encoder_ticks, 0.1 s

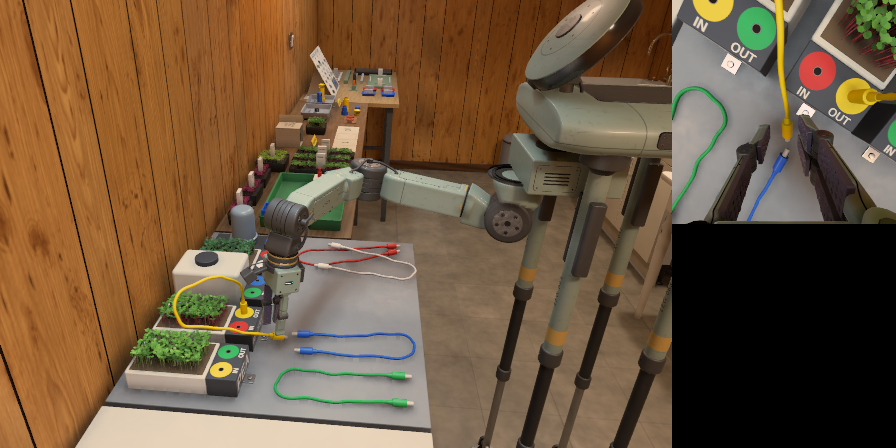R joints 16 97 -84 87 -88 91 38, 753 278 61, 11 6 -99, 54 -84 0, 34. Torso joints 619. Base. Camera 560 1157 751, 7 -89 -45, -100 -9 2
2230,3151,1088,3033,1046,3078,2484,34,619,0,0,2048

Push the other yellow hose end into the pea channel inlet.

2224,3131,1072,3020,1037,3062,2451,34,619,0,0,2048
